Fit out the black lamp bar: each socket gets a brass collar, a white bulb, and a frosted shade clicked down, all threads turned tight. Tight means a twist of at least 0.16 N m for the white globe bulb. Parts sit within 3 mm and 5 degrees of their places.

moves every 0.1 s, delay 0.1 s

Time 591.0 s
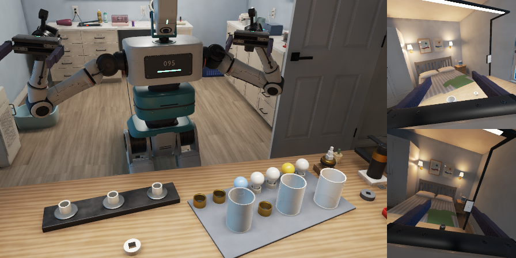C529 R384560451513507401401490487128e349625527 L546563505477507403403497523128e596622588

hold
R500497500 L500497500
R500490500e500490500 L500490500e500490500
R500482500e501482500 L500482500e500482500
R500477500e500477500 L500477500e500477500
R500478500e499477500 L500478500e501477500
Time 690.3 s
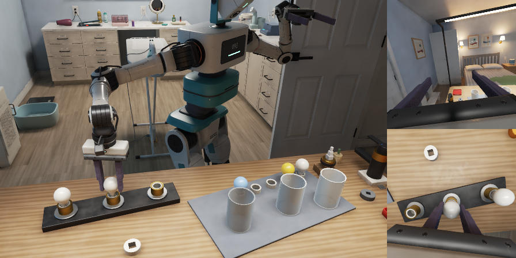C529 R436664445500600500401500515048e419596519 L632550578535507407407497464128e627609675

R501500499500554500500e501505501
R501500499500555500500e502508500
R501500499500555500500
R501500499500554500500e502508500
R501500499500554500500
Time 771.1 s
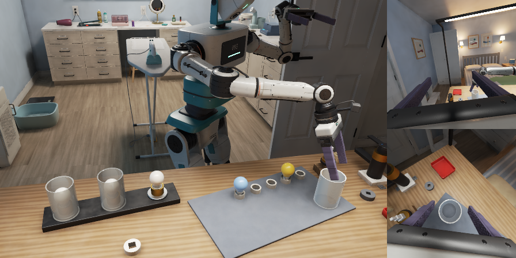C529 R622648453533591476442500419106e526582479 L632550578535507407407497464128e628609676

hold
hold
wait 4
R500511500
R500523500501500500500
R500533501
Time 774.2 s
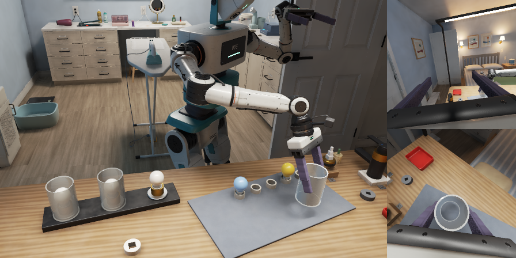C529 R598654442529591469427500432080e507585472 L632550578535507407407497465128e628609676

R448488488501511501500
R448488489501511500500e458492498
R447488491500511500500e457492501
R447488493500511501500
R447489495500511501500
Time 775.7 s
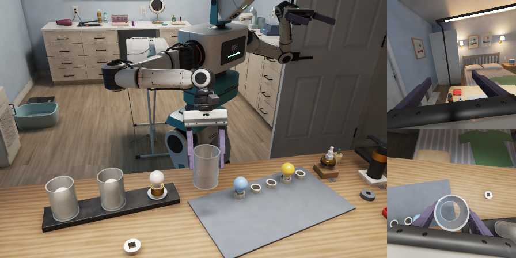C529 R509635439505591459401500489080e438582490 L632550578535507407407497464128e628609676

R449491515500511500500e472506534
R449492518500511501500e473508537
R450493520501512501500e475509538
R452497522501511500500e480508540
R457501522500510501500e482507540
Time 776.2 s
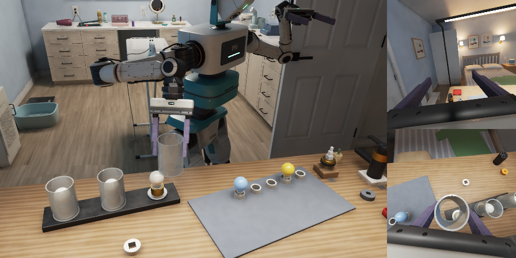C529 R481631448496591459401501511080e422587510 L632550578535507407407497464128e628609676

R472508516500507501500e489504528
R487514508501504500500
R496510502501502500500
hold
hold
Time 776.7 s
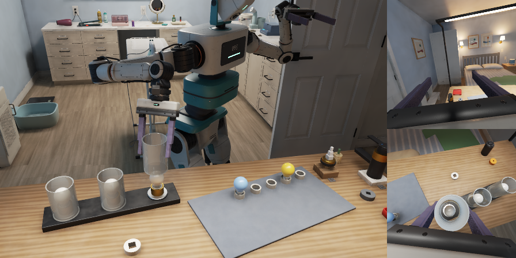C529 R470635454492591460402500520080e416589524 L632550578535507407407497464128e628609676

hold
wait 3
R501513501499500500500e498495506
R501527501
R500538501
R500543501e499503503
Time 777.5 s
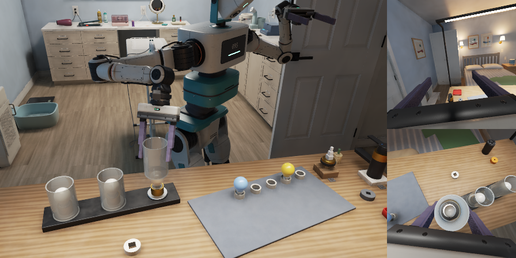C529 R471641454492591459402500520080e416587525 L632550578535507407407497464128e627609676

R500537500
R500528500
R500520501
R501515501
R501514500
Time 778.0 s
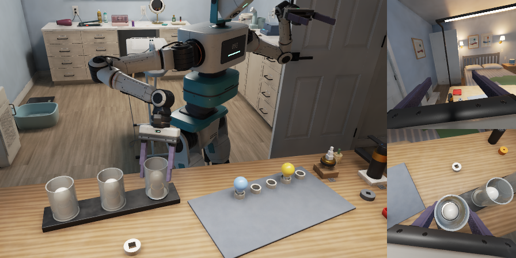C529 R471660454492591459402500520080e416588525 L632550578535507407407497464128e627609676

R500514500
R500518501e500503499
R500522501e501506499
R500522501
R500519502
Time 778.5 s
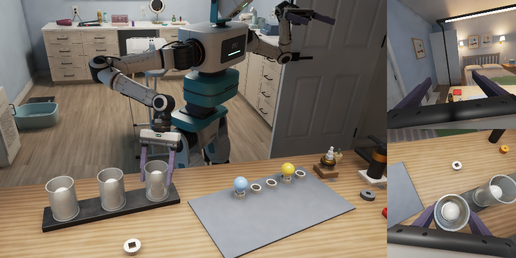C529 R471663454491590457402500521080e416588524 L632550579535507407407497464128e627609676

R500511502
R500503502
R501502501
R501501501
hold
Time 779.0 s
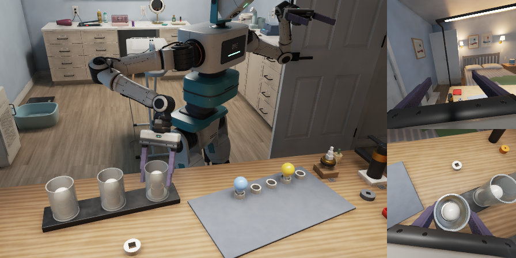C529 R471664454491590457402500521080e416588525 L632550578535507407407497464128e627609676

hold
R501499501
R501497501
hold
hold
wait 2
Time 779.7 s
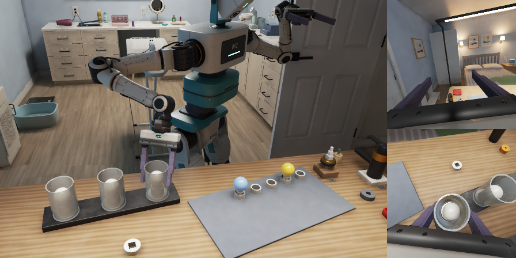C529 R471664454491590457402500521080e416588524 L632550578535507407407497464128e627609676

hold
R500498501
R500500501
hold
hold
hold
R500500501502500499520
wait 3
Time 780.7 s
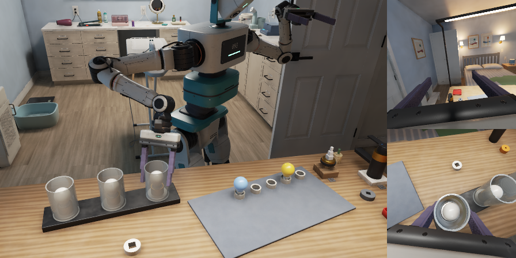C529 R471664454491590457402500521080e416588524 L632550578535507407407497464128e627609676

hold
hold
R500495501
R500483501
R501470500500499500528e499499504
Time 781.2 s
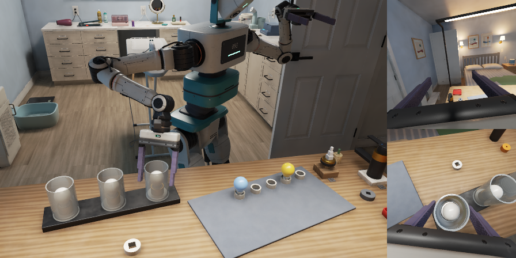C529 R471663454492591459402501521100e416588525 L632550578535507407407497464128e627609676

R501460498500498500500e500502503
R503455495499497500500
R506454491498496501500
R510455488498495501500
R514456486498495501500e508499477
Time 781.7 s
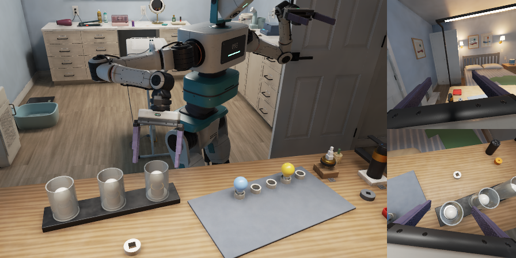C529 R472641452494590457401501516128e416587525 L632550578535507407407497464128e627609676

R519460492497495501500e510500475
R525467503497495500500e509498478
R524480512498496500500e508498483
R516496514499497501500
R508505511499498500500
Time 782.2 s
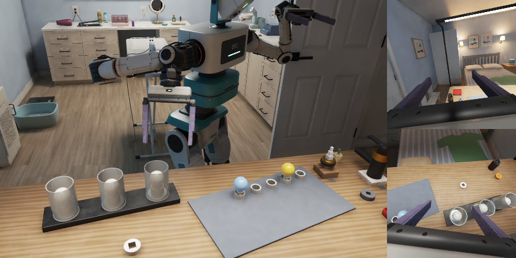C529 R483622451497588453400500507128e420586513 L632550578535507407407497464128e627609676

hold
hold
hold
hold
hold
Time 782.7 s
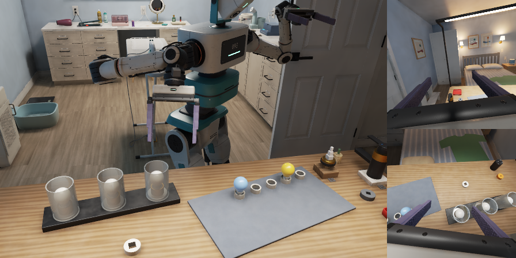C529 R485623454498587452400500505128e420586514 L632550578535507407407497464128e627609676

hold
hold
hold
hold
hold
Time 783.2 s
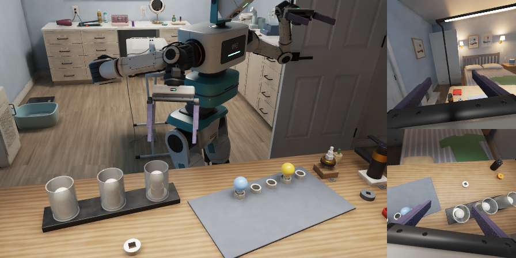C529 R485623454498588452400500505128e420586514 L632550578535507407407497464128e627609676

done
